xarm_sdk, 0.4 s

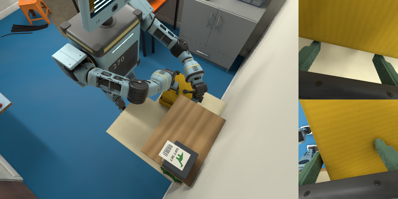R 363 126 870, 8 14 -99, 99 10 10, 94. L 545 154 817, 1 -1 -100, -12 99 -2, 96. Base. Camera 639 -453 1936, -30 35 -89, 80 59 -3
right.set_servo_cartesian([363.2, 126.4, 869.8, 174.3, -7.5, 96.7])
right.set_gripper_position(727)
left.set_servo_cartesian([544.5, 153.7, 817.3, -179.1, 0.2, -173.2])
left.set_gripper_position(739)
base.move(0.0, 0.0, 0.0)

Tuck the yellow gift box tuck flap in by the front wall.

right.set_servo_cartesian([313.5, 150.9, 879.1, 176.4, -4.6, 96.5])
right.set_gripper_position(616)
left.set_servo_cartesian([544.2, 154.1, 816.6, -179.1, 0.1, -173.2])
base.move(0.0, -0.1, 0.0)
